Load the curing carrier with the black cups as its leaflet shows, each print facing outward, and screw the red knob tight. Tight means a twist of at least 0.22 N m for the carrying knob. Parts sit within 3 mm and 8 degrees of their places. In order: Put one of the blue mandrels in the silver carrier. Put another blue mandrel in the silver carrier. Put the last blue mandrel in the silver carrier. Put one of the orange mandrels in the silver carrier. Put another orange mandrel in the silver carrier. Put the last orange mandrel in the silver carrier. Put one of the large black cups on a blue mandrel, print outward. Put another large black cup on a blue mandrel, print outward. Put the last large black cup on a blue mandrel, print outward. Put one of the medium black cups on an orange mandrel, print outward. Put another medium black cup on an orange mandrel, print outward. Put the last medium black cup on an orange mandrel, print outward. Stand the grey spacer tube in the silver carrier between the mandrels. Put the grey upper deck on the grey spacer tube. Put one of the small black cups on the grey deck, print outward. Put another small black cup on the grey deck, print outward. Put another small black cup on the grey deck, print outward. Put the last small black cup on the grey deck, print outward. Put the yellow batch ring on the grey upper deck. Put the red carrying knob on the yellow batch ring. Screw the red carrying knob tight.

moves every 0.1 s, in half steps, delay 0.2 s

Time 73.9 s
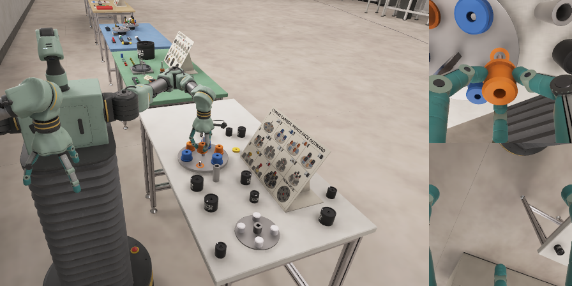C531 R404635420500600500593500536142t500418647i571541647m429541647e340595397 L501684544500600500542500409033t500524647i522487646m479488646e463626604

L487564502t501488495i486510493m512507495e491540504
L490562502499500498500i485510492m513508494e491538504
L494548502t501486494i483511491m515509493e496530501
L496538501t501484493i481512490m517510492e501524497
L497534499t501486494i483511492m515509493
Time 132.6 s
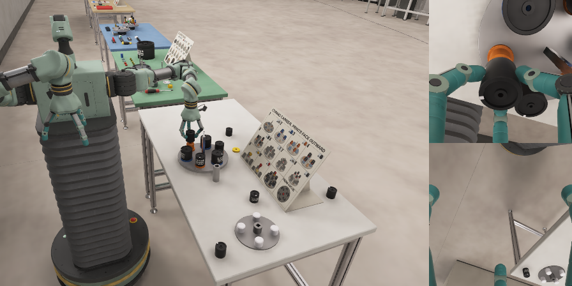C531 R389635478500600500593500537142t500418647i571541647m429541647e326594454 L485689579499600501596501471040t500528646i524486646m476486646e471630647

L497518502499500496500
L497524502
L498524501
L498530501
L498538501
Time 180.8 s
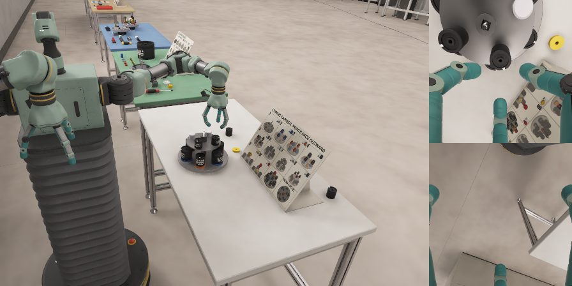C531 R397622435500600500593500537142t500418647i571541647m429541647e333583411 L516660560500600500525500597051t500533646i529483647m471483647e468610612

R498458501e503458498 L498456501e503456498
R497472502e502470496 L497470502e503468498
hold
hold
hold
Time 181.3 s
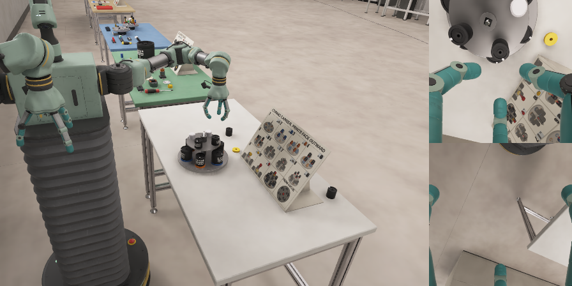C531 R397614435500600500593500537142t500418647i571541647m429541647e333573411 L516652560500600500525500597051t500533646i529483647m471483647e468599612

hold
hold
hold
B502501500
B507503500
B515507500
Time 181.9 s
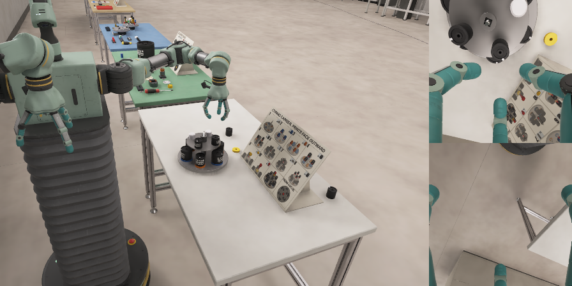C531 R397614435500600500593500537142t500418647i571541647m429541647e333573411 L516652560500600500525500597051t500533646i529483647m471483647e468599612

B523511500
B530514501
B536516501
B542519500
R496498498 B547522500
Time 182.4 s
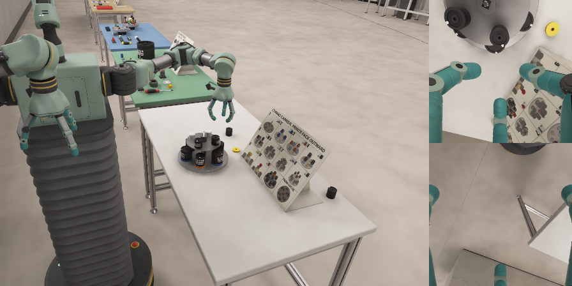C531 R404613429500600500593500537142t500418647i571541647m429541647e341573404 L523651554501600500525500597051t500533646i529483647m471483647e476599605

B551524501
B554525501
B557526501
B558527501
B558527500
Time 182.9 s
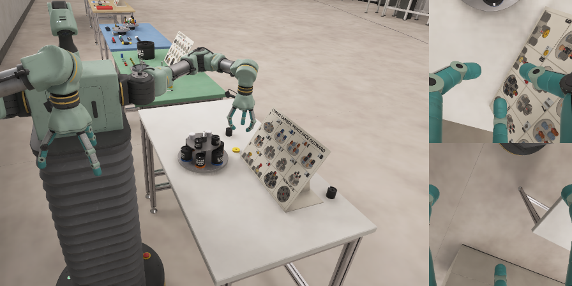C531 R425614408500600500593500537142t500418647i571541647m429541647e362573384 L544652534501600500525500597051t500533646i529483647m471483647e496599585

B558527500
B556526501
B553525501
B549523500
B545521500
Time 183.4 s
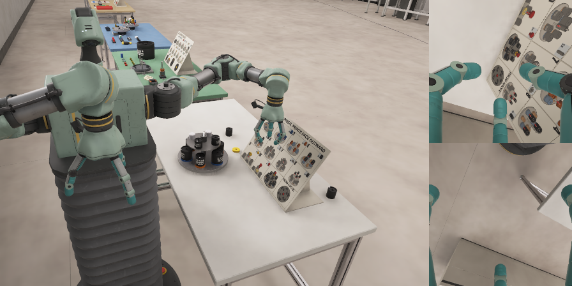C531 R451614385500600500593500537142t500418647i571541647m429541647e387573361 L569652511500600500524500597051t500533646i529483647m471483647e521599562

B540518501
B534516501
B527513500
L495496503 B520509500
B512505500
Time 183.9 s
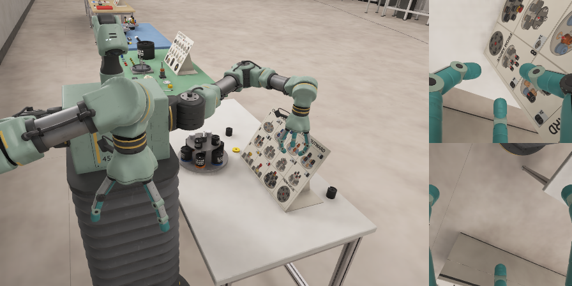C531 R470614367500600500593500538142t500418647i571541647m429541647e406573343 L588652493500600500524500597051t500533646i529483647m471483647e539599546

hold
hold
hold
hold
hold
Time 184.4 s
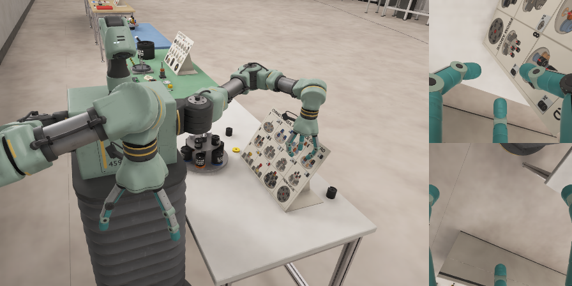C531 R474614363500600500593500538142t500418647i571541647m429541647e411573339 L592652489500600500524500597051t500533646i529483647m471483647e543599541

hold
hold
hold
hold
L495480503
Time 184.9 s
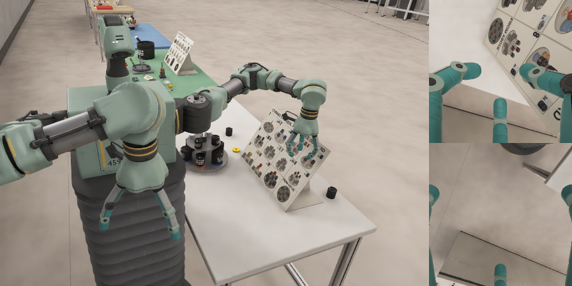C531 R475614363500600500593500538142t500418647i571541647m429541647e411573339 L593652489500600500524500597051t500533646i529483647m471483647e544599541

R497498502 L498464501500502500500
L509448503500504500500
L526442506500506500500
L564448519500514500500
L602460531500524500500e548462457
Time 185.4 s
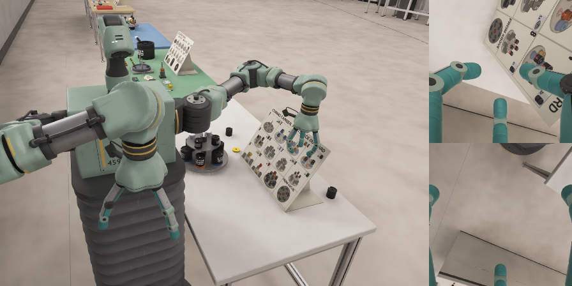C531 R474614363500600500593500538142t500418647i571541647m429541647e411573339 L593647489500600500525500597051t500533646i529483647m471483647e544596540

L632472540500536500500e564466441
L642478543500546500500e575474429
L639484542502548499500
L629490539501548497500
L609520534501546497500
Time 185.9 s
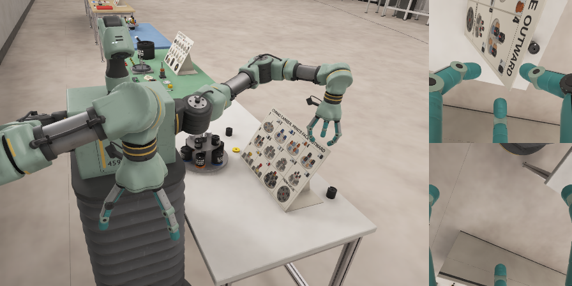C531 R475614363500600500593500538142t500418647i571541647m429541647e411573339 L615639496499600499544501590051t500533646i529483647m471483647e555588531

L587562527501548497500
L558600521501548497500
L534620513501546497500
L515626507501546497500
L504626502501544497500
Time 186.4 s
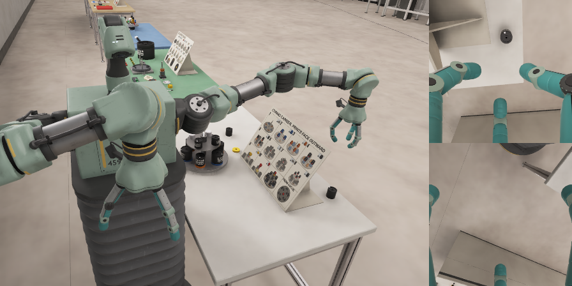C531 R475614363500600500593500538142t500418647i571541647m429541647e411573339 L639647502499600499573501568051t500533646i529483647m471483647e569590514

L498624501501540497500e512550486
Re506500501 L496622501501536497500e515550480
L496620501502530499500
L497616499500522500500
L497600502500514500500
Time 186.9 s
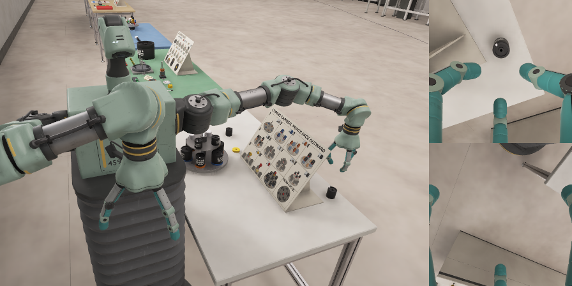C531 R475614363500600500593500538142t500418647i571541647m429541647e411573339 L641676503500600499591501541051t500533646i529483647m471483647e572601512

L497574502
L498544504
L497518502501500497500
hold
hold
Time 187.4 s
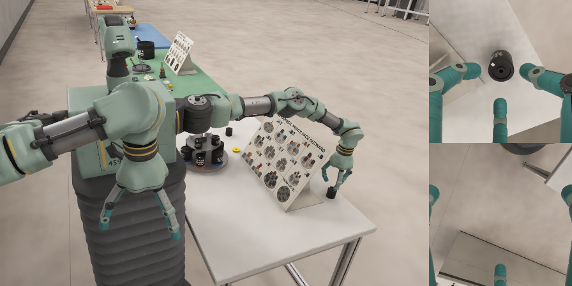C531 R475614363500600500593500538142t500418647i571541647m429541647e411573339 L641697503499600499595501531051t500533646i529483647m471483647e577608503

hold
hold
hold
hold
L493494500
hold
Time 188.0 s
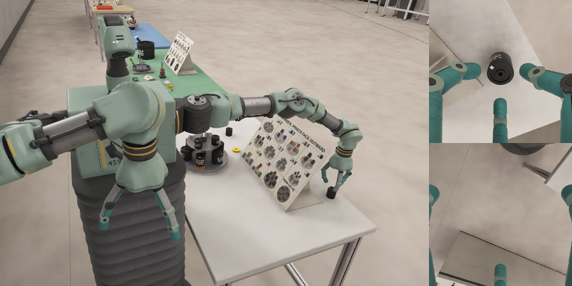C531 R475614363500600500593500538142t500418647i571541647m429541647e411573339 L642698503500600500595500531051t500533646i529483647m471483647e577608503

L493494500
hold
hold
L494508499
L494522499
L496536498
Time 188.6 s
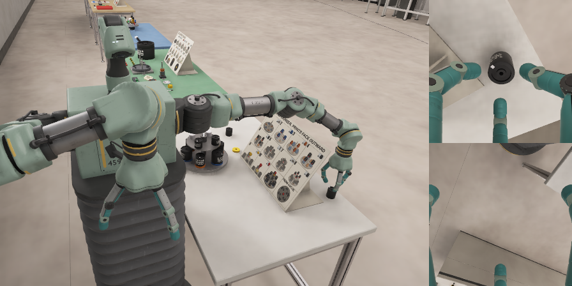C531 R475614363500600500593500538142t500418647i571541647m429541647e411573339 L641698503500600500595500531051t500533646i529483647m471483647e577608503

L499540498t500498500i497502500m502502500
L499536498502500499500t500496499i495503498m505503498
L498526501t500498500i498501500m502502500
L496514501t500496500i496502500m504502500
Lt500497501
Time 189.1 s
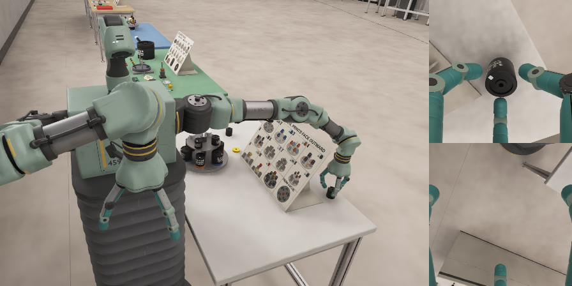C531 R475614363500600500593500538142t500418647i571541647m429541647e411573339 L641706503500600500595500531047t500532646i527484646m473484646e580612495

Lt500497501m503502501
Lt500496500i497502500m503502500
Lt500495500i497502500m504502500
Lt500495500i496502500m505503500
Lt500499500i499501500m502501500
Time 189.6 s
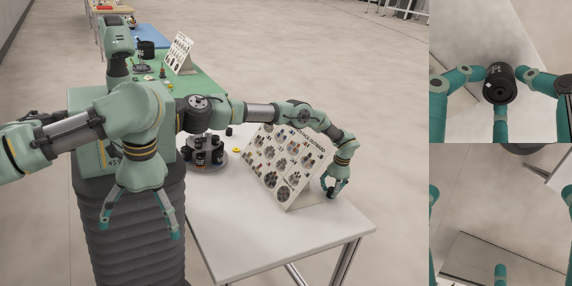C531 R475614363500600500593500538142t500418647i571541647m429541647e411573339 L642708503500600500595500531038t500527647i523486646m477487647e581613492

Lt500494497i491505496m509505496
Lt500488494i484509492m516509491
L493494500t500484492i479511489m520512488
L493478500i480511490m519511489
L493458500m519511490
Re504500502 L494438499t500486494e486470546
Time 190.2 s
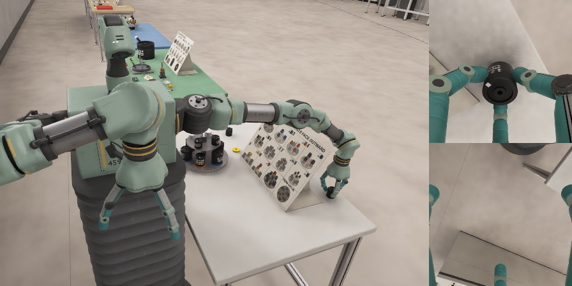C531 R475614363500600500593500538142t500418647i571541647m429541647e411573339 L642708503500600500595500531032t500524646i522488646m480488646e581613492

L493424500500500500500
L494404502
L498384501500498500500
L497378499500496500500
L497376499500494500500
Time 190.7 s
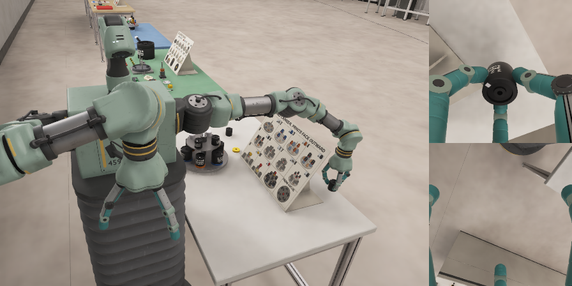C531 R475614363500600500593500538142t500418647i571541647m429541647e411573339 L641696503500600500595500531032t500524646i521488646m480488646e577606504

L497376499500492500500
L497376499500488500500
L496378501498486501500
L494378499498484501500
L490376500498484501500
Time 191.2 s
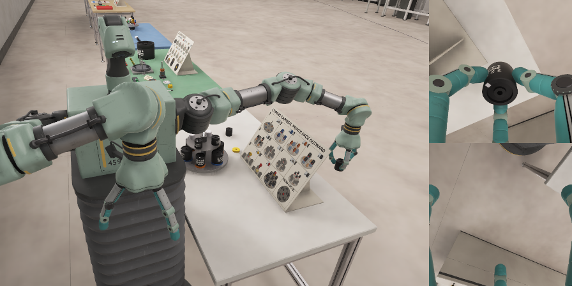C531 R475614363500600500593500538142t500418647i571541647m429541647e411573339 L641669503500600501593499536032t500524646i521488646m480488646e572596512

L483374497500482500500
L462376495500482500500e477446516
L437386490500480500500
L407424489498480501500
L382468487498480501500
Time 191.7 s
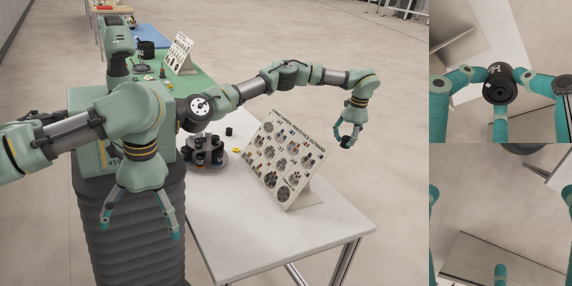C531 R475614363500600500593500538142t500418647i571541647m429541647e411573339 L639642502500600501588500548032t500524646i521488646m480488646e569585514

L362504484498480501500e416502590
L348522481498478501500
L341530479498476501500e412532583
L337532479498476501500e415540574
L336532478499478503500e419548566
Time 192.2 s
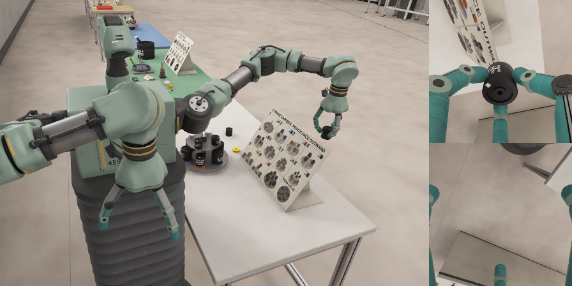C531 R474614363500600500593500538142t500418647i571541647m429541647e411573339 L614634499501600501579499561032t500524646i521488646m480488646e551579532

L336532478498480504500e423542554
L350542480498482504500e430546546
L369556484498486504500e444550534
L408570486498490501500e464554522
L448582492498494501500e481556515
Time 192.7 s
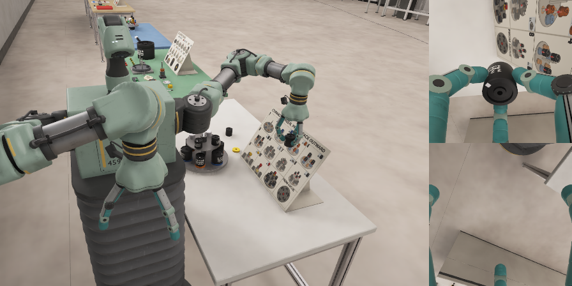C531 R475614363500600500593500538142t500418647i571541647m429541647e411573339 L579642494501600501568499573032t500524646i521488646m480488646e532588546

L479578498
L493566500
L497544499e504512499
R496498501 L497522499
hold
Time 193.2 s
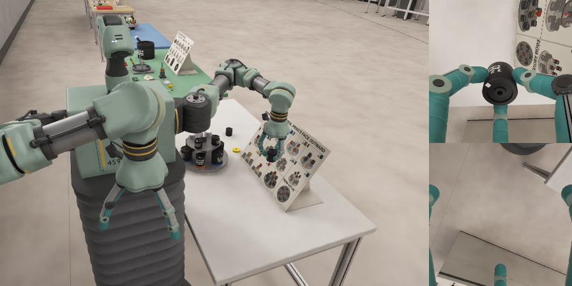C531 R475614363500600500593500538142t500418647i571541647m429541647e411573339 L568658492500600500564500577032t500524646i521488646m480488646e527599550

hold
hold
hold
hold
hold
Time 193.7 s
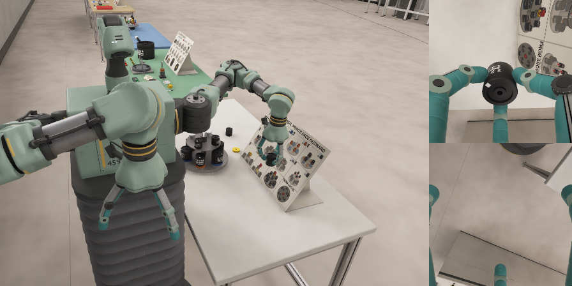C531 R475614363500600500593500538142t500418647i571541647m429541647e411573339 L568662492500600500564500577032t500524646i521488646m480488646e527599550

L499498503
hold
hold
L497498502500498500500
hold
Li481512490m519510490
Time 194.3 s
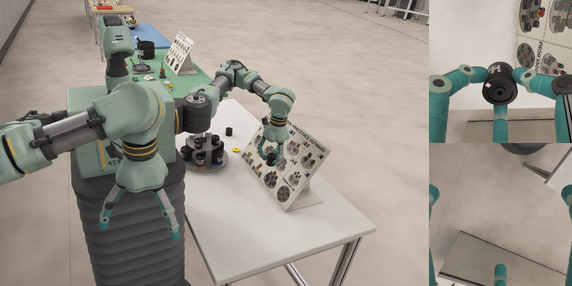C531 R475614363500600500593500538142t500418647i571541647m429541647e411573339 L568662492500600500564500577032t500524646i521488646m480488646e527599550

hold
B495498500
B487494500
B479491500
B471487501
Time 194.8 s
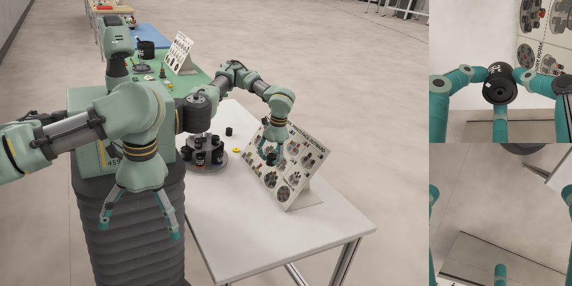C531 R475614363500600500593500538142t500418647i571541647m429541647e411573340 L568662493500600500564500577032t500524646i522488646m480488646e526599550

B463483501
B456480501
B450478501
L500498500 B445476501
B441475501
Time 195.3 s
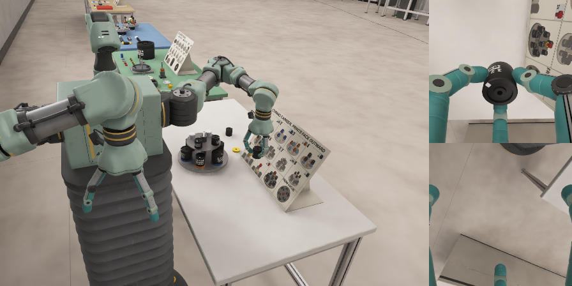C531 R461614377500600500593500538142t500418647i571541647m429541647e397573352 L554662506500600500563500577032t500524646i522488646m480488646e511599564

B438473501
B437472501
B436472501
B437472501
B438472501
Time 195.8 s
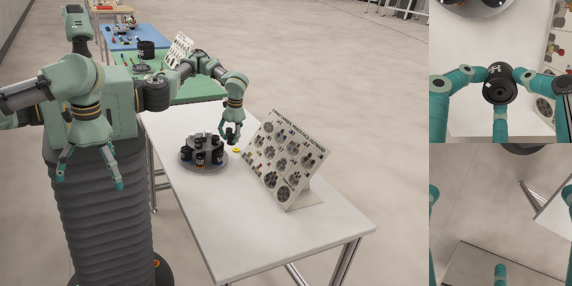C531 R436614401500600500592500538142t500418647i571541647m429541647e373573376 L529662531500600500563500578032t500524646i522488646m480488646e487599588

B441474501
B446476501
B451478501
B457481501
B464484501
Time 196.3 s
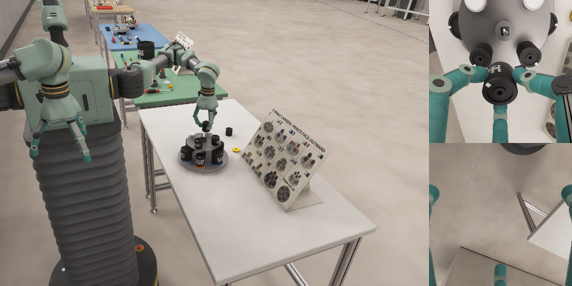C531 R410614426500600500592500538142t500418647i571541647m429541647e347573401 L502662556500600500563500578032t500524646i522488646m480488646e461600612

B471487501
B479491500
B488495500
hold
hold
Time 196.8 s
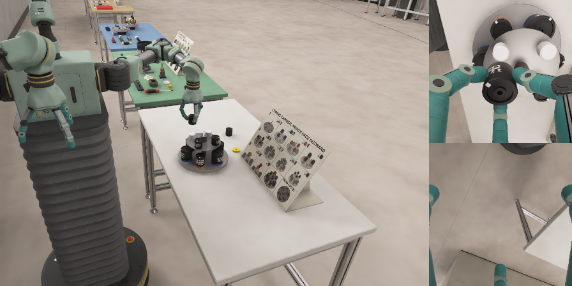C531 R395613440500600500592500539142t500418647i571541647m429541647e333573414 L487662571500600500563500578032t500524646i522488646m480488646e446600626

hold
hold
hold
hold
hold
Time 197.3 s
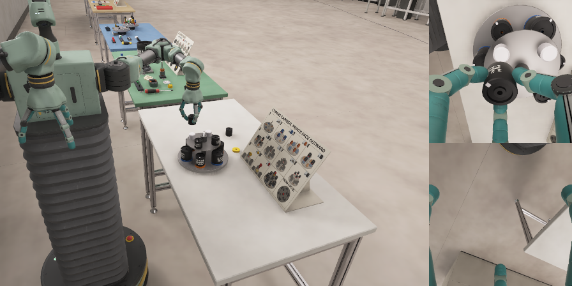C531 R396614439500600500592500539142t500418647i571541647m429541647e332573415 L488662570500600500563500578032t500524646i522488646m480488646e445600627

hold
hold
hold
hold
hold
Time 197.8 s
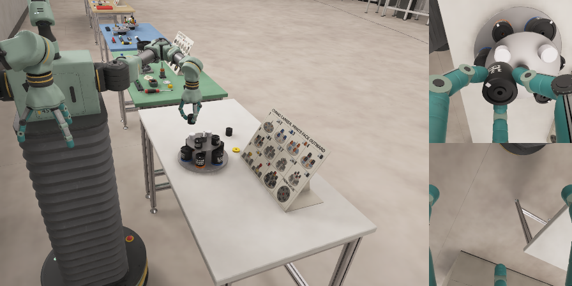C531 R395614440500600500592500539142t500418647i571541647m429541647e332573415 L487662571500600500563500578032t500524646i522488646m480488646e445600627

L498512504500502500500
L499530506i480511490m518511491
L502552506500504500500
L501566504500504500500
L501562504
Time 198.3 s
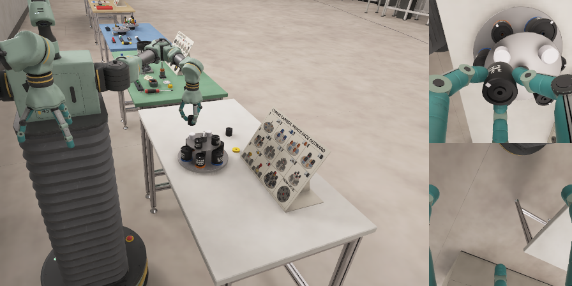C531 R395614440500600500592500539142t500418647i571541647m429541647e332573415 L487664571500600500563500578032t500524646i521488646m480488646e445600627

L498548501
L497538502
L496534501e505528497
L496532501
L497528502t500489496i485509493m515508493
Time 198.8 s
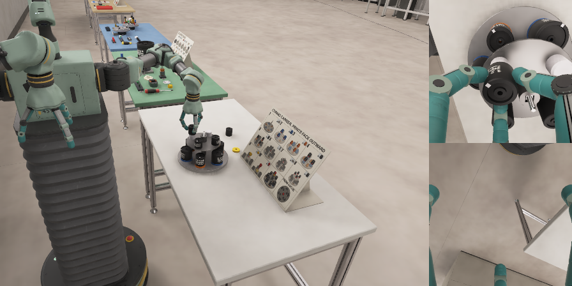C531 R396614440500600500592500539142t500418647i571541647m429541647e332573415 L488677572499600500565500576032t500524646i521488646m479488646e446606627

L498518501t500496499i495503498m505503498
Lt500501500i501500500m499500500
Lt500502500i502499500m498499500
Lt500503500i502498500m497498500
Lt500503500i503498500
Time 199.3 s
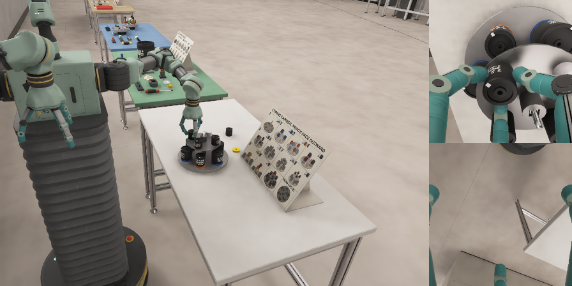C531 R395614440500600500592500539142t500418647i571541647m429541647e332573415 L488683572500600500564500576034t500525646i522487646m478488646e446610627

hold
Lt500502500m498498500
Lt500502500
Li501500500m498499500
hold
Lt500501500
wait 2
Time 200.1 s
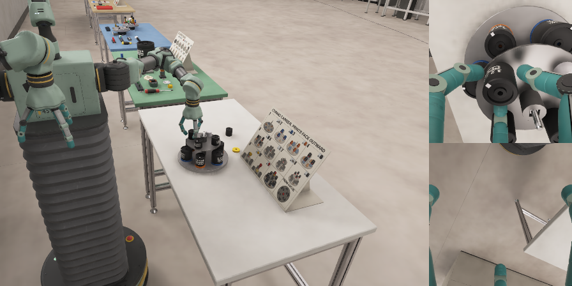C531 R395614440500600500592500539142t500418647i571541647m429541647e332573415 L488683572500600500565500576045t500531646i526485646m473485646e446610627

L497482502
L497466502t500503500i503498500m498498500
L497450502
L502442506
L520444525
L539454549
L563480576e492484503
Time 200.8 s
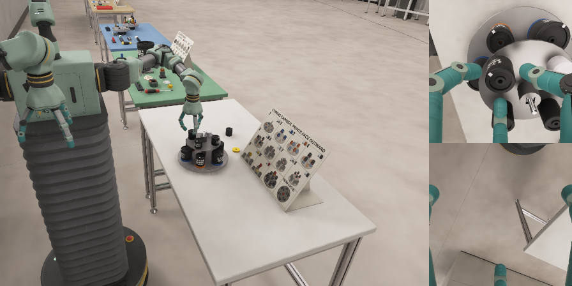C531 R395614440500600500592500539142t500418647i571541647m429541647e332573415 L488676572500600500565500576051t500533646i529483646m472483646e446606627

L578504594e500498500
L589524606e514510495
L592534611
L596536614
L594538615
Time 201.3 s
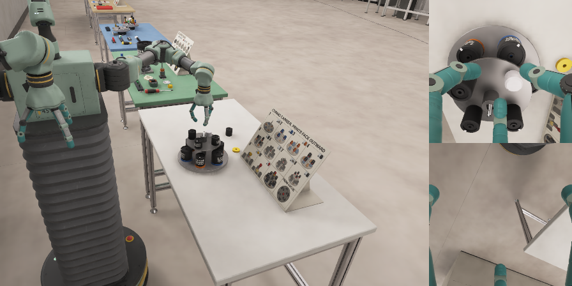C531 R395614440500600500592500539142t500418647i571541647m429541647e332573415 L502673588499600500564501576051t500534646i529483646m471483646e445602627

L596538614e557524473
L593536613e568532465
L589534606
L578530594
L560522573
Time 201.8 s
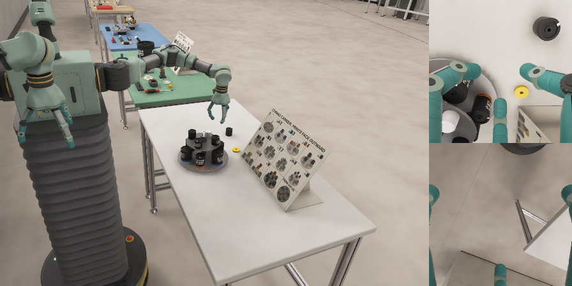C531 R395614440500600500592500539142t500418647i571541647m429541647e332573415 L523682613499600499564501576051t500534646i529483646m471483646e456606623

L543514551
L524506527
L508500511
hold
hold
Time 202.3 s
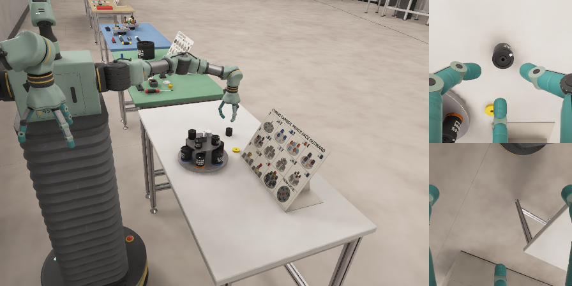C531 R396614440500600500592500539142t500418647i571541647m429541647e332573415 L537687628499600500564501576051t500534646i529483646m471483646e470611614

hold
hold
R498508501e506510501 L498508501e503516498
R498524501e506526501 L497522499e503530498
R496538501e503540501 L497536499e503544498
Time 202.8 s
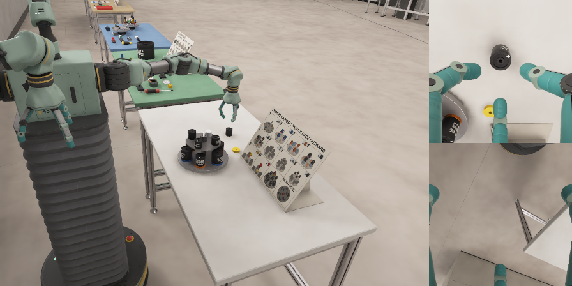C531 R395614440500600500592500539142t500418647i571541647m429541647e332573415 L537687629500600500565500576051t500534646i529483646m471483646e470611613

R496538501e504540502 L496536501e503542498
R496524501 L497524502e505530497
hold
hold
R497498502
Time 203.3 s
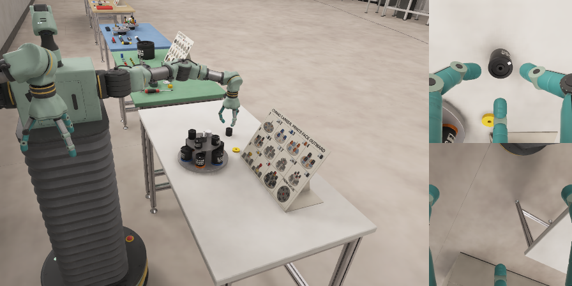C531 R395621440500600500592500539142t500418647i571541647m429541647e332580415 L537694629500600500565500576051t500534646i529483646m471483646e470619613

L497498499
hold
hold
L497508499
L497524499499500498500
L497544499
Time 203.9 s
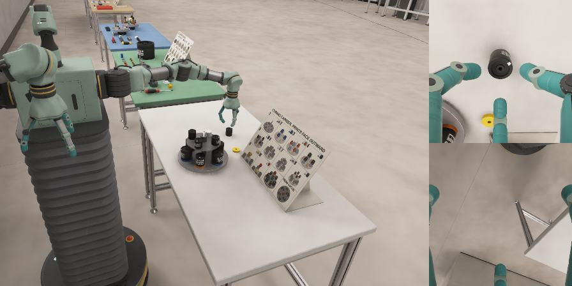C531 R395621440500600500592500539142t500418647i571541647m429541647e332580415 L537694629500600500565500576051t500534646i529483646m471483646e470619613

L497560499
L498560497t500499500i498501500m502501500
L498548497t500493499i492505498m509505498
L497528499t500496500i497502500m504503500
L496512501t500496501i497502501m503502501
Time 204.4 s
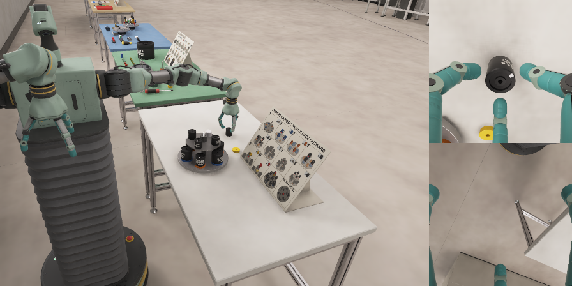C531 R395621440500600500592500539142t500418647i571541647m429541647e332580415 L537704628500600500564500576051t500534646i529483646m472483646e471625611

Lt500497501i498501501m502502501
Lt500496501i497502501m503502501
Lt500495500i496502500m505503500
Lt500494500i496502500m505503500
Lt500497499i498501499m503502499
